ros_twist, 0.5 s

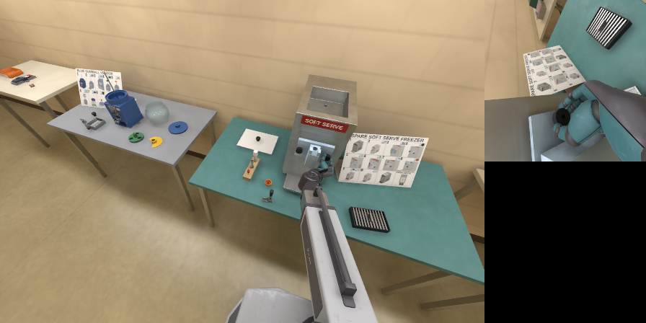R 767 41 269, 99 9 11, 14 -70 -70, 26, tips 16 26 122, 25 67 123, 6 66 122, -8 29 64, -17 31 57. Base. Head 21 48. Camera 27 200 961, 62 24 -75, 36 -93 0

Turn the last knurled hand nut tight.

twist: {linear: {x: -0.002, y: 0.001, z: -0.003}, angular: {x: 0.31, y: 0.00, z: 0.02}}
gripper: {position: 0.026}
thumb: {thumb_x: -0.003, thumb_y: -0.033, thumb_z: 0.010}
index: {index_x: 0.004, index_y: 0.022, index_z: 0.004}
middle: {middle_x: -0.001, middle_y: 0.015, middle_z: 0.004}
ring: {ring_x: -0.002, ring_y: 0.000, ring_z: 0.003}
little: {little_x: 0.000, little_y: 0.000, little_z: 0.000}
cmd_vel: {linear: {x: 0.000, y: 0.000}, angular: {z: 0.000}}
head: {pan: 0.00, tilt: 0.00}
